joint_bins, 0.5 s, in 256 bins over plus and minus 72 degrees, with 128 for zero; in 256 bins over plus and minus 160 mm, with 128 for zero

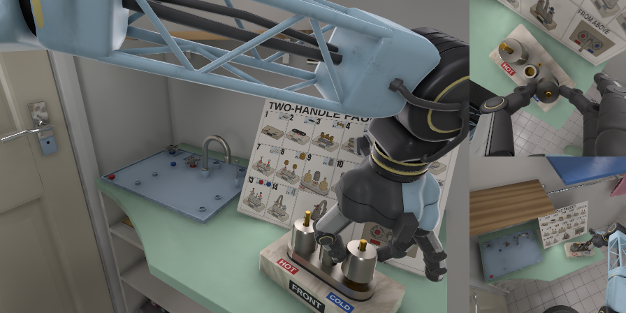R joints 18 17 -23 89 23 70 10, 641 -335 937, 24 13 -96, 56 -83 3, 41, tips 0 -33 176, 30 95 176, 0 31 178, -30 95 177. Torso joints 171. Camera 249 -393 1250, 72 56 -40, 61 -79 -1

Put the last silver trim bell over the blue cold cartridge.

128 129 128 130 129 126 127 44 128 128 128 128 128 128 128 128 128 128 128 128 128
